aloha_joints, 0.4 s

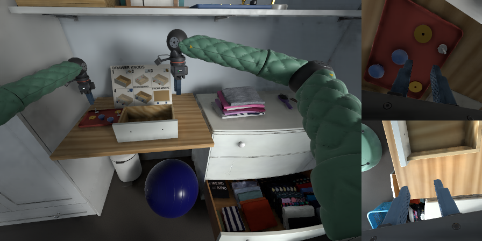R joints 98 43 -84 101 -79 101 -28, 777 -182 251, -4 2 -100, 100 -6 -5, 40. L joints 89 28 -83 52 85 -93 -60, 1051 294 120, 1 -1 -100, 99 10 1, 30. Torso joints 604. Base. Camera 151 -24 533, 78 -22 -58, -27 -96 0
[1.553, 0.486, -1.448, 0.902, 1.491, -1.629, -1.055, 0.27, 1.716, 0.753, -1.462, 1.758, -1.387, 1.755, -0.484, 0.36, 0.604, 0.000, 0.000, 0.000]

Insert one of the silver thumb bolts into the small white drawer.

[1.535, 0.345, -1.437, 0.585, 1.451, -1.596, -1.383, 0.27, 1.717, 0.683, -1.482, 1.739, -1.390, 1.729, -0.077, 0.36, 0.605, 0.000, 0.000, 0.001]
